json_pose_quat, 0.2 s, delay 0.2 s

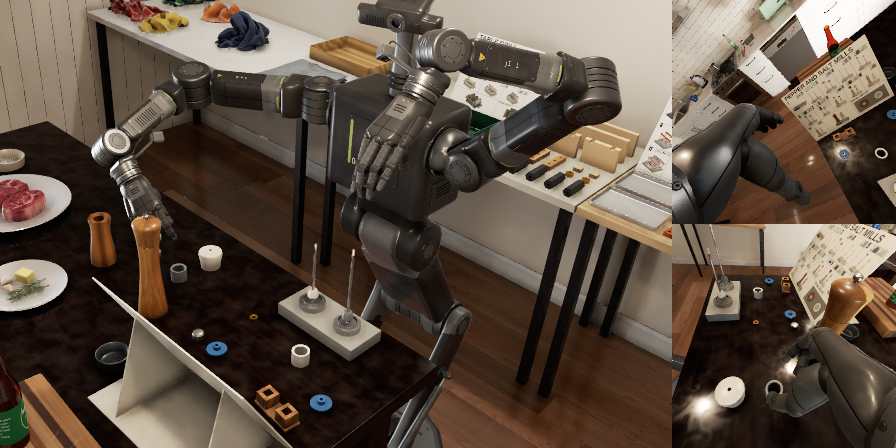R 422 -290 136, -43 24 -87, 48 88 0, 30, tips 15 16 124, 15 78 125, 6 44 74, -10 40 66, -21 39 59. L 398 277 492, 0 0 -100, -100 0 0, 96, tips 15 12 123, 21 -106 124, 4 -106 125, -13 -107 122, -28 -104 102. Base. Camera 1269 932 1056, -65 -56 -52, -68 73 7
{"right": {"position": [0.422, -0.290, 0.136], "rotation": [0.247, -0.241, -0.936, -0.064], "gripper": 0.030, "thumb": [0.015, 0.016, 0.124], "index": [0.015, 0.078, 0.125], "middle": [0.006, 0.044, 0.074], "ring": [-0.010, 0.040, 0.066], "little": [-0.021, 0.039, 0.059]}, "left": {"position": [0.398, 0.277, 0.492], "rotation": [0.001, -0.707, 0.707, 0.000], "gripper": 0.096, "thumb": [0.015, 0.012, 0.123], "index": [0.021, -0.106, 0.124], "middle": [0.004, -0.106, 0.125], "ring": [-0.013, -0.107, 0.122], "little": [-0.028, -0.104, 0.102]}, "base": [0.000, 0.000, 0.000]}

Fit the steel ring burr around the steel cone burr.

{"right": {"position": [0.423, -0.292, 0.070], "rotation": [0.249, -0.243, -0.935, -0.065], "middle": [0.007, 0.044, 0.074]}, "left": {"position": [0.398, 0.277, 0.491], "rotation": [0.000, -0.708, 0.707, 0.000]}}
